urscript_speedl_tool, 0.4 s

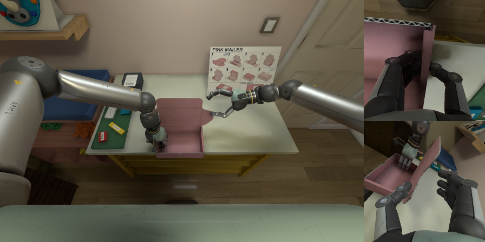R 135 493 430, -95 32 -1, -20 -57 80, 55, tips 0 -37 145, 23 36 147, 0 36 146, -23 35 147. L -123 693 340, 1 100 1, -100 1 -1, 3, tips 0 11 142, 23 -10 145, 0 -10 145, -23 -10 145. Base. Head 0 55. Camera 715, 0 82 57, 100 0 0

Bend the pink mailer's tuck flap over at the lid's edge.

speedl(in_tool([0.023, 0.026, 0.113, -0.08, -0.05, -0.22]), a=5) # right
rq_move(144) # right
set_thumb([0.000, 0.000, 0.000]) # right
set_index([0.000, 0.000, 0.000]) # right
set_middle([0.000, 0.000, 0.000]) # right
set_ring([0.000, 0.000, 0.000]) # right
speedl(in_tool([-0.004, -0.006, 0.005, 0.01, -0.01, 0.01]), a=5) # left
rq_move(255) # left
set_thumb([0.000, 0.000, 0.000]) # left
set_index([0.000, 0.000, 0.000]) # left
set_middle([0.000, 0.000, 0.000]) # left
set_ring([0.000, 0.000, 0.000]) # left
set_base([0.000, 0.000, 0.000])
set_head([0.00, 0.00])
